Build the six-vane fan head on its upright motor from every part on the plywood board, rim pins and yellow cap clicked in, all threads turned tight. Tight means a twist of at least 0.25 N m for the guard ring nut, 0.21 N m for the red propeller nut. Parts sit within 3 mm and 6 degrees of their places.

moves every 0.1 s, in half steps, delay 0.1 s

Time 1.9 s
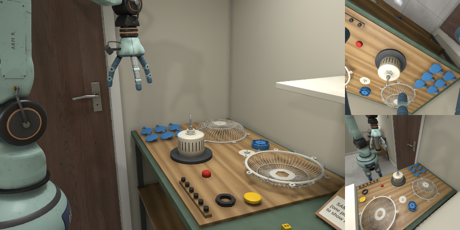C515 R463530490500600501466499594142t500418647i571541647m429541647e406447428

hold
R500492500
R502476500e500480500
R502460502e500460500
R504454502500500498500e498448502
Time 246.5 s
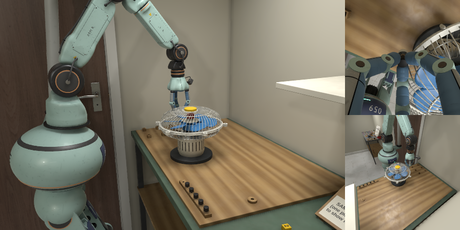C515 R503573559501600500532500405008t500488646i510506646m490506646e448450533

R500526502
R500526502i475485482m525485482
hold
hold
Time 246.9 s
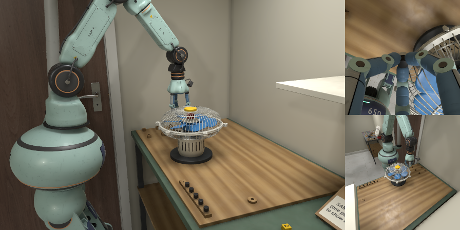C515 R503575559501600500532500405008t500489645i510506646m489506645e449451533

hold
R500506502t500510495i486492492m514492492
R500494502t500499500i499500500m501500500
R500476502t500498500i501501500m498501500
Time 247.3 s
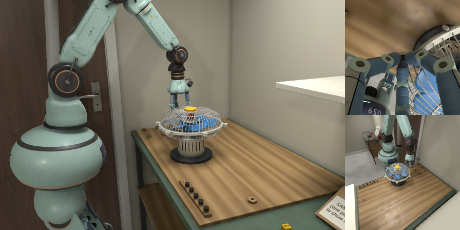C515 R503574559501600500532500405010t500488646i511507646m489507646e448450533

R500454500t500496500i503501500m497501500
R495434480i503501499m498501499
R491430452t500496500i504502500m497502500
R485442419t500497500i503502500m497502500
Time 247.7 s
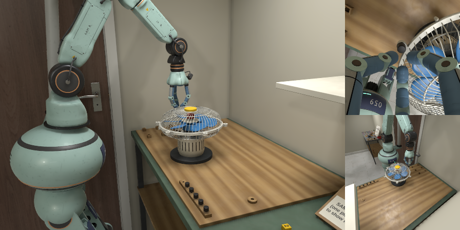C515 R502561555501600501532500405017t500484646i514508646m486508646e440445528

R477464393t500497501i503501501
R475474381
R477480381
R481490381
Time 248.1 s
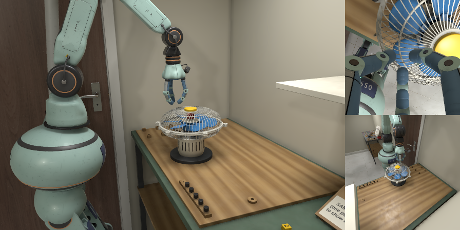C515 R497555530501600501532501405022t500481647i517509647m484510646e430439518

R486502379
R494518378
R501534382
R509550387
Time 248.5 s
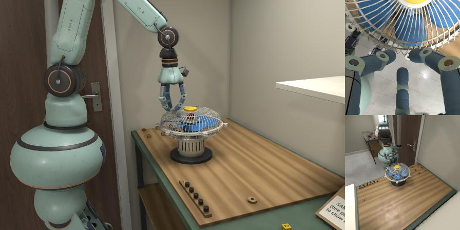C515 R496558504501600501532501405022t500481647i517509647m484510646e430439512

R515562393
R520572399
R524578402
R526582406
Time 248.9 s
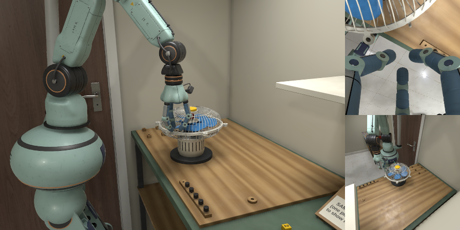C515 R500572483500600501532501405022t500481647i517509647m484510646e445446502

R526584406
R524584410
R523584416
R518584437
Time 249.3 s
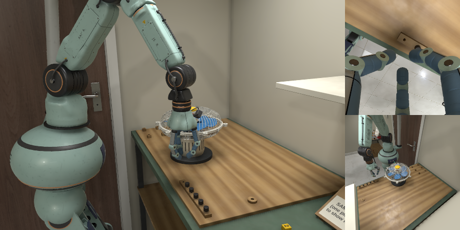C515 R505590463500600501532500405022t500481647i517509647m484510646e459459489

R512582461
R505570482
R502556494
R502530498
